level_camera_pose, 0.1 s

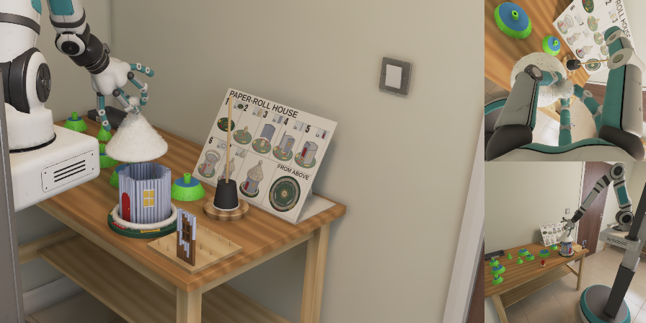R -246 510 1597, 48 74 47, 69 1 -72, 26, tips 0 -22 145, 89 -29 145, 11 15 145, -13 17 145, -89 -29 145. Base. Camera 840, 2 38 92, 100 -5 0
R439628649548574547569501428026t500500500i500500500m500500500r500500500l500500500 B500500500

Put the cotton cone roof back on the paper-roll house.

R444630646550574545566500425011t500505498m498496497r502496498l499500500
